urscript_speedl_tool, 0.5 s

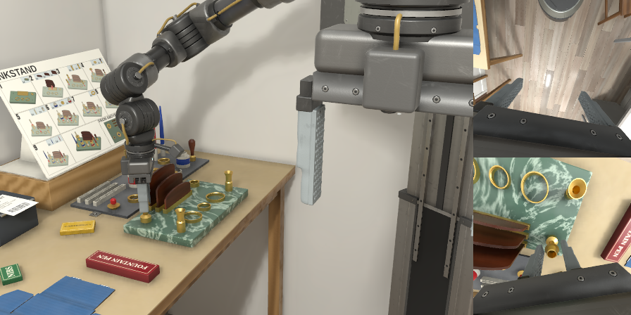R -220 527 1149, 0 100 0, 6 0 -100, 34. L 109 164 359, 0 100 0, 89 1 -45, 110. Base. Camera 1398, 0 34 94, 100 1 0

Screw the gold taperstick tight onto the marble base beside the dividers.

speedl(in_tool([0.001, 0.000, 0.000, 0.01, 0.00, -2.09]), a=5) # right
rq_move(176) # right
speedl(in_tool([0.000, 0.000, 0.000, 0.00, 0.00, 0.00]), a=5) # left
rq_move(0) # left
set_base([0.000, 0.000, 0.000])
